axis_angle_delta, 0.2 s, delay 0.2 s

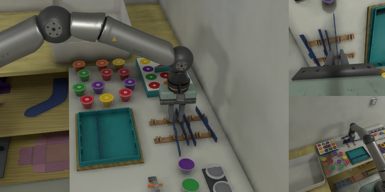R 730 -29 69, 0 0 -100, -100 8 0, 20. Camera 471 -909 843, 14 79 -60, 99 -17 1

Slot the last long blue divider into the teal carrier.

position: 0.0 0.0 -1.2; rotation: -0.06 -0.94 0.34 0.1
